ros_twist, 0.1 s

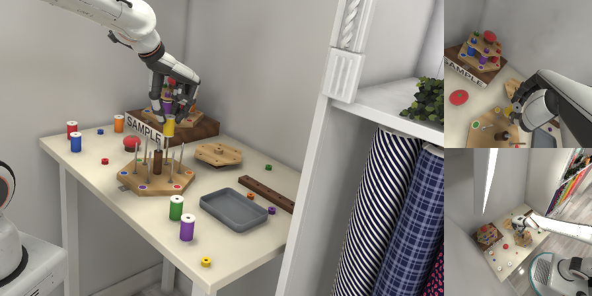R 593 -113 165, 0 -3 -100, 91 -42 1, 22, tips 21 42 176, 34 84 178, 9 86 178, -14 61 79, -31 59 72. Camera -412 -619 587, 86 30 -41, 37 -92 12

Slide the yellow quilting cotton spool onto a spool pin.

twist: {linear: {x: 0.000, y: 0.008, z: -0.108}, angular: {x: 0.00, y: 0.00, z: 0.00}}
gripper: {position: 0.007}
thumb: {thumb_x: 0.000, thumb_y: 0.000, thumb_z: 0.000}
index: {index_x: 0.000, index_y: 0.000, index_z: 0.000}
middle: {middle_x: 0.000, middle_y: 0.000, middle_z: 0.000}
ring: {ring_x: 0.000, ring_y: 0.000, ring_z: 0.000}
little: {little_x: 0.000, little_y: 0.000, little_z: 0.000}
